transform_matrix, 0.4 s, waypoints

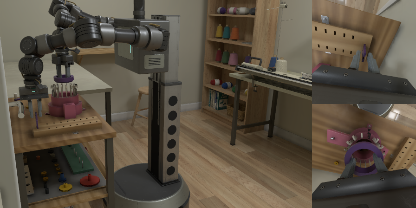R 475 1 182, 0 0 -100, -47 88 0, 52. L 653 250 89, 0 0 -100, 100 -3 0, 22. Base. Camera 807 1631 531, -45 -85 -29, -88 47 2
right matrix: -0.881 -0.474 0.002 0.475 -0.474 0.881 -0.002 0.001 0.000 -0.003 -1.000 0.182; gripper: 0.052
left matrix: 0.028 1.000 -0.003 0.653 1.000 -0.028 -0.004 0.250 -0.004 -0.002 -1.000 0.089; gripper: 0.022
base: 0.000 0.000 0.000

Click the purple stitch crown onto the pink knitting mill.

right matrix: -0.881 -0.474 0.002 0.475 -0.474 0.881 -0.002 0.001 -0.001 -0.003 -1.000 0.182; gripper: 0.055
left matrix: 0.031 1.000 -0.001 0.653 1.000 -0.031 -0.004 0.250 -0.004 -0.001 -1.000 0.084
